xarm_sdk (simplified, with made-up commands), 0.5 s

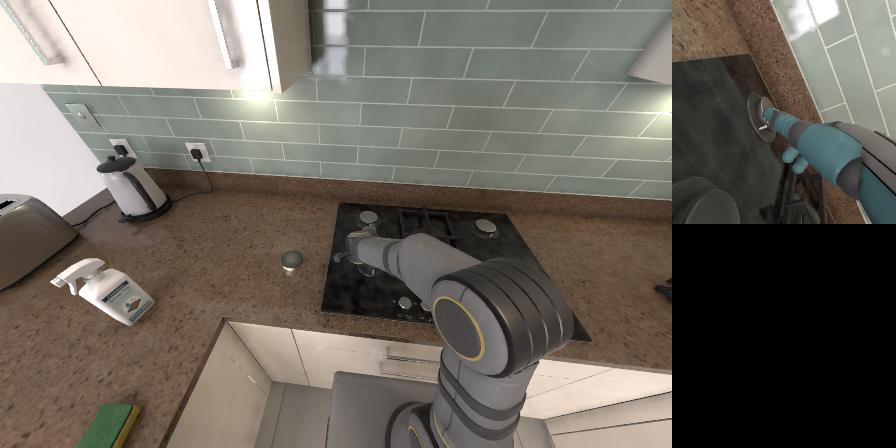R 510 104 80, 22 -31 -92, 97 1 23, 0, tips 60 70 74, 19 72 96, 4 72 95. Base. Head 6 43. Camera 22 168 619, 73 8 -68, 11 -99 0
arm.set_servo_cartesian([509.6, 104.3, 79.7, 165.9, 17.9, 86.2])
arm.set_gripper_position(0)
arm.move_thumb(60.3, 69.8, 74.5)
arm.move_index(19.1, 72.0, 95.8)
arm.move_middle(4.3, 72.5, 95.4)
base.move(0.0, 0.0, 0.0)
head.move(6.4, 43.0)

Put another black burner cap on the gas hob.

arm.set_servo_cartesian([509.6, 104.4, 79.7, 165.9, 17.9, 86.2])
arm.set_gripper_position(850)
arm.move_thumb(17.1, -11.5, 103.3)
arm.move_index(17.7, 88.9, 104.2)
arm.move_middle(3.4, 89.7, 104.9)
